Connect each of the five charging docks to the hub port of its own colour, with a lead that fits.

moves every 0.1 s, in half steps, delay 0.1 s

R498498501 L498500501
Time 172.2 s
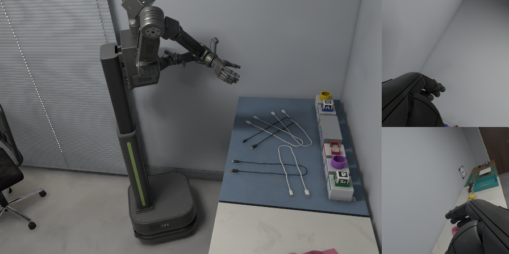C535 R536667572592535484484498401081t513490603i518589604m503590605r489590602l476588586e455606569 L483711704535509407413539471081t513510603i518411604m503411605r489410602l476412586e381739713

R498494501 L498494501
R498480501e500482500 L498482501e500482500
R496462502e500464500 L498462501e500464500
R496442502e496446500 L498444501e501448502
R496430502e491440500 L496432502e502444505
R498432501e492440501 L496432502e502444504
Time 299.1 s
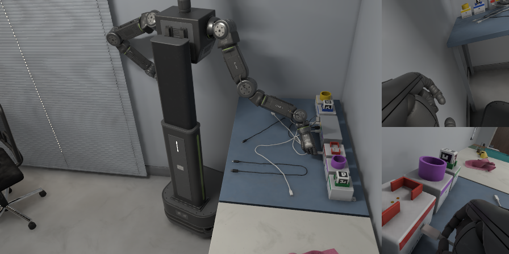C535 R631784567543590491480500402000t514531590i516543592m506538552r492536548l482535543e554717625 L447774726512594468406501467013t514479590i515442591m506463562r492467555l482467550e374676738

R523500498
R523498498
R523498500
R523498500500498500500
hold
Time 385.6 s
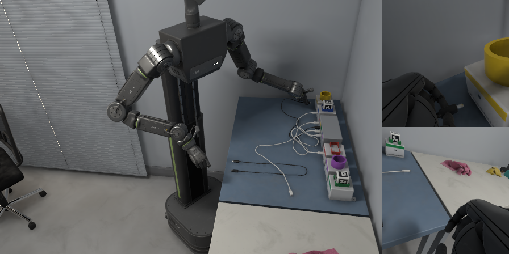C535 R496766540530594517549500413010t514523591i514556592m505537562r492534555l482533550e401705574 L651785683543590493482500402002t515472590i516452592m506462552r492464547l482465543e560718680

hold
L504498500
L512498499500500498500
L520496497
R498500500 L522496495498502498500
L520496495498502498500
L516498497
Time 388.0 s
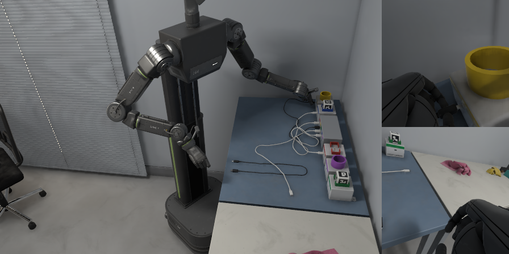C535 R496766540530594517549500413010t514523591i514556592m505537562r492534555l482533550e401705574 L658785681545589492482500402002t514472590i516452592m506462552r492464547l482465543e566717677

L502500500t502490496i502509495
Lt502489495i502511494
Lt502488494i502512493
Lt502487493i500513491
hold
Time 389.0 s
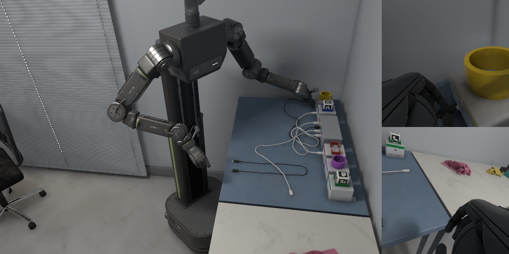C535 R496766540530594517548500413010t514523591i514556592m505537562r492534555l482533550e401705574 L659785681545589492482500402002t514471590i515452592m506462553r492464547l482465543e567717677

L504500498i504519486
L506500496t503483490i504516488m500500499
L508500492500502500500t503481488i504519485
L509500490t504479486i505521483
L511500491t505476483i506523480
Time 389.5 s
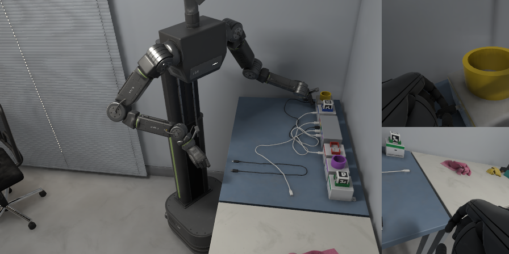C535 R495766541530594517549500413010t514523591i514556592m505537562r492534555l482533550e401705574 L659785681545589492482500402001t513471590i515452592m506462552r492464547l482465543e567717676

L510500493t506474481i507525478
R500500500 L512498493t506473480i507525476
L514498493
L517500491t506474480
R502500498 L518500493
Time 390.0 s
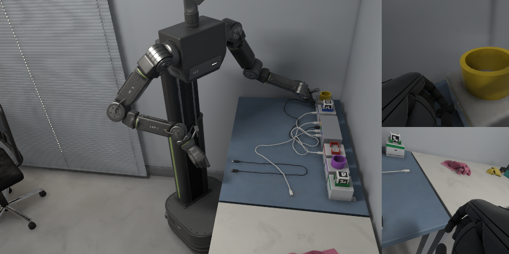C535 R495766541530594517549500413010t514523591i514556592m505537562r492534555l482533550e401705574 L660785681545589492481500402000t512468589i515451593m506462552r492464547l482465543e569716675

Lt507477482i507527474
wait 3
L512498493
hold
hold
L515498491
L517498491
L519498491t508477482i507527476
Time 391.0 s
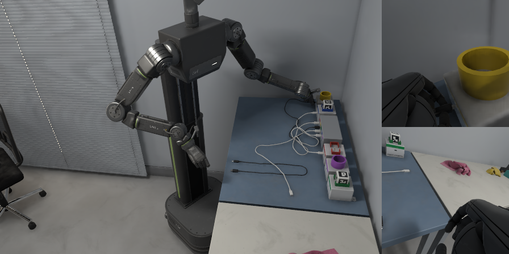C535 R495766541530594517549500413010t514523591i514556592m505537562r492534555l482533550e401705574 L661785681545589492482500402000t511468589i515450593m506462552r492464547l482465543e569716674

hold
hold
hold
L504498496500500500500t506482488i505522484
L494498500t503493497i502509496
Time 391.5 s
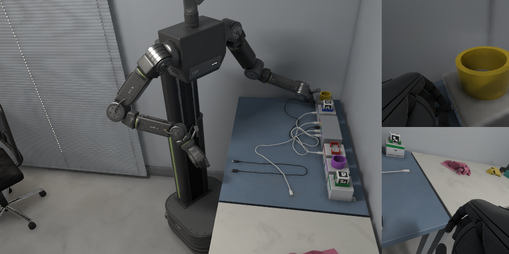C535 R495766541530594517549500413010t514523591i514556592m505537562r492534555l482533550e401705574 L661785680544589492482500402000t510467588i515450592m506462552r492464547l482465543e570716674

L492500502t500501500i500499500
L492500500t500501500
L490500499t500502500i500498500
L486500501500502502500t500502500i500498500
L480500505500504502500t500505500i499496499m500501502r500501501l500501501
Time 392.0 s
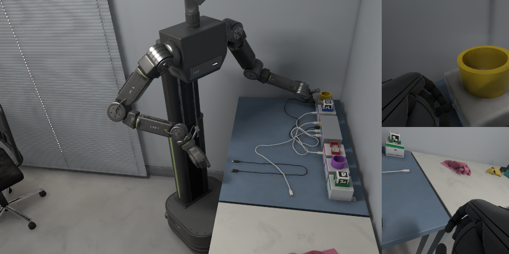C535 R496766540530594517548500413010t514523591i514556592m505537562r492534555l482533550e401705574 L660785680544589492482500402003t510470589i515447593m506462552r492464547l482465543e568717675

L476498507t502505501m500501505
L474498509500504502500t503504501i499499499m500502506r500501505l500502504
L478498505t503502501i500501500m500501506r500501504l500501503
L482500505t502501501m500500505l501501505
L486500503502502500500r500501503
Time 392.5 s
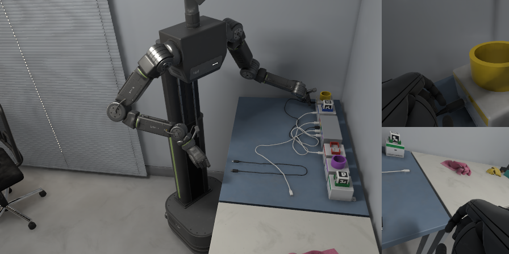C535 R496766541530594517548500413010t514523591i514556592m505537562r492534555l482533550e401705574 L656785681543590491480500402007t513475590i514445592m506464559r492466551l482467546e564717678

Ll501500503
Lt501500500
Lm499500501r500500502l500500501
hold
Lm500500501
hold
Lt500496500i501505500
L500498502498500502500
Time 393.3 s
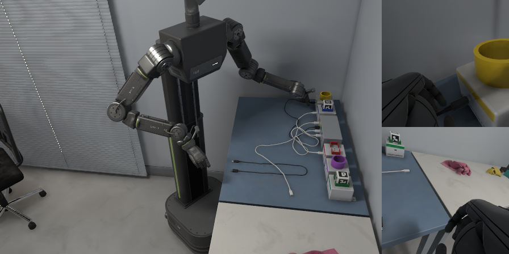C535 R496766541530594517549500413010t514523591i514556592m505537562r492534555l482533550e401705574 L654785682543590491479500402008t514475590i515446592m505464562r492467555l482467550e562718679

Lt500496500i501505500
Li500505500
L500498502i500505500
Lt500498500i500505500
Lt500497500
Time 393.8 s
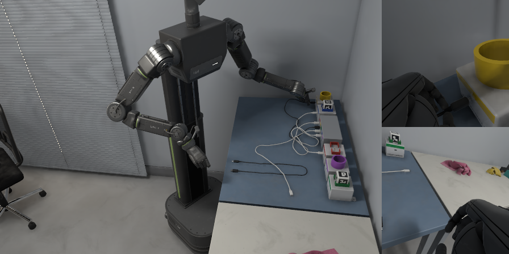C535 R496766541530594517549500413010t514523591i514556592m505537562r492534555l482533550e401705574 L654785682542590490479499402000t515471590i515454592m506464563r492467555l482467550e563717679

Lt500501500i500501499
L500498498t501494497i502507496m500500499r500500499l500500499
L502496496t502488493i503512492m500500497r500500498l500500498
L504496496t502484491i503515489r500500497l501500498
L508496494i502514490m500500497l501500498
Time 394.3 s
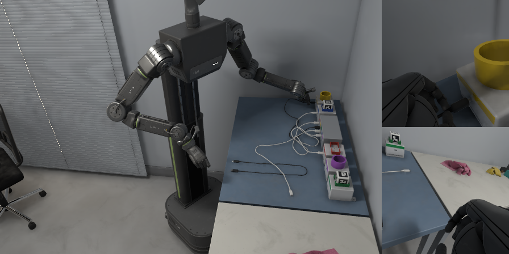C535 R495766541530594517549500413010t514523591i514556592m505537562r492534555l482533550e401705574 L654785682542590490479499402000t515469590i516456591m506463561r492467554l482467549e563717679

L510498495m500500497r500500498l501500498
L512498495t502486492r500500498l500500498
L514498495m500500497r500500498l500500498
L516498493r500500498l500500498
L518498493
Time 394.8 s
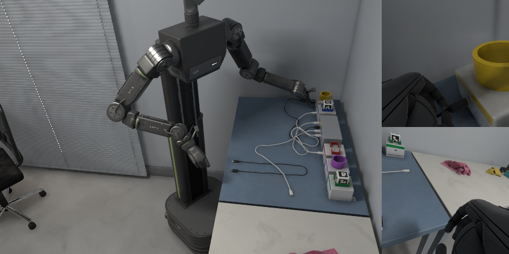C535 R495766541530594517549500413010t514523591i514556592m505537562r492534555l482533550e401705574 L655785682542590491479499402000t513468590i516456591m506463556r492467551l482467546e564717679

L521498491m500500498r500499498l500499498
L520500493
L520500493
L521498491m500499498r500499499l500499499
hold
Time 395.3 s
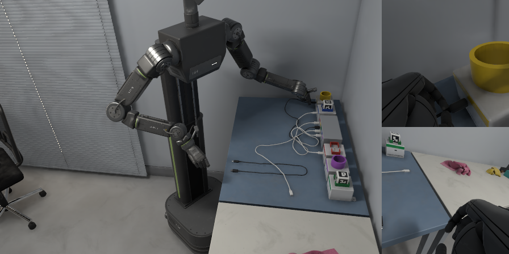C535 R495766541530594517549500413010t514523591i514556592m505537562r492534555l482533550e401705574 L656785682542590490479499402000t513468589i516456591m506463554r492466548l482466543e565717677

hold
hold
L508498496t503488494i503512492m500500501r499499500e504496508
L500498500500500500500t502496497i501504496m500501504r500500502l500500502
L498498502t501505501i499493500m500502507r500501505l501502506
Lt502508501i499490500m500501505l500501504
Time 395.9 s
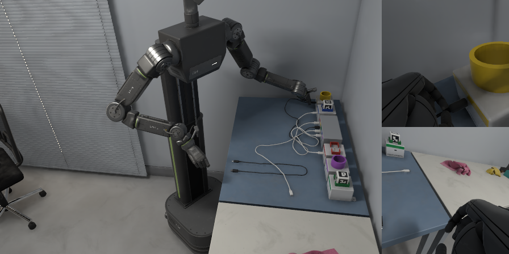C535 R495766541530594517548500413010t514523591i514556592m505537562r492534555l482533550e401705574 L656785682542590490479499402000t513468589i516455591m506463555r492465549l482465544e565717678

Lt501509502i498490501m500500503
Lt500505501i499492501m500500502r500500502l500500501
Lt500501500i500498500m500499504
Li500501500r500500502l500500501
Ll500500501
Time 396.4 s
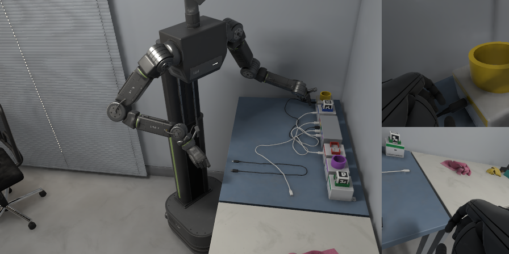C535 R496766541530594517548500413010t514523591i514556592m505537562r492534555l482533550e401705574 L656785682542590490479499402010t514476591i514444592m506464562r492466554l482467548e565717679

L498500500r500500502l500500501
Ll501501501
hold
L498500500
hold
L498500500
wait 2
L484478501t499504500i499496500
L468456500498502500500
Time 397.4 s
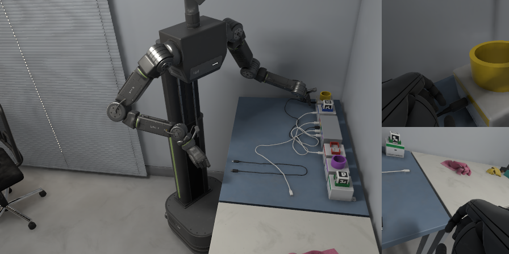C535 R496766541530594517549500413010t514523591i514556592m505537562r492534555l482533550e401705574 L656785682542590491479499402009t515476590i514445592m506463563r492466556l483467550e564717679

L436438495498514500500i500497500
L411436485500526500500
L387444474500538500500e387480586
L376456465500546500500e383468586
L370468459500550500500e386458580
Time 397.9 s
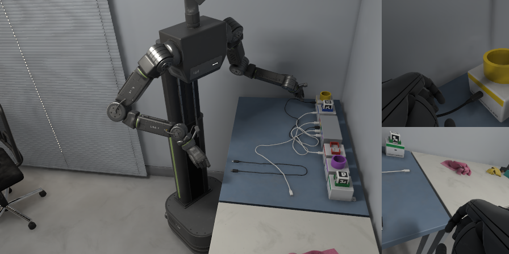C535 R495766541530594517549500413010t514523591i514556592m505537562r492534555l482533550e401705574 L642774679540590485466499406015t514480590i514441592m506463563r492466556l483467550e550716690

L370478455500552500500e390452570
L370480453498552500500e396446564
L374482455498552500500e405442557
L386484460498546500500e419446548
L408488467498538500500e438452535
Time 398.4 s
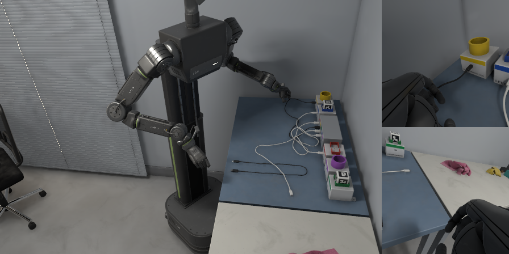C535 R495766541530594517549500413010t514523591i514556592m505537562r492534555l482533550e401705574 L616769670533590472437500423015t514480590i514441592m506463563r492466556l483467550e529707703

L439492477498524500500e461468522
L469496488498514500500
hold
L498500498500502500500
hold
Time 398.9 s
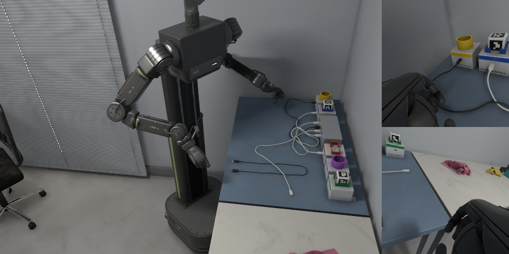C535 R495766541530594517548500413010t514523591i514556592m505537562r492534555l482533550e401705574 L606768667529590467426499432015t514480590i514441592m506463563r492466556l483467550e521701708

hold
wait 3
L502502500
L504502500
hold
L502500500
